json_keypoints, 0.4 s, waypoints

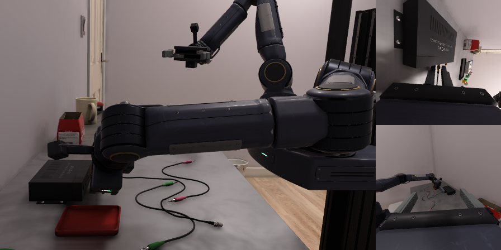R 397 -120 1074, 40 91 -7, 92 -40 1, 110. L 608 278 824, 25 -79 -56, 0 -58 81, 14. Camera 538 958 1058, -15 -97 -18, -99 14 6
{"right": {"points": [348.8, -229.1, 1082.4, 337.5, -93.4, 1073.5, 456.5, -145.8, 1074.3]}, "left": {"points": [577.7, 372.2, 891.1, 607.9, 267.7, 837.7, 608.0, 287.7, 809.7]}}

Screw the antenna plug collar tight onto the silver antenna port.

{"right": {"points": [348.7, -229.3, 1082.4, 337.6, -93.5, 1073.6, 456.5, -145.9, 1074.5]}, "left": {"points": [577.7, 372.3, 890.6, 607.9, 271.9, 831.4, 607.9, 283.8, 814.8]}}
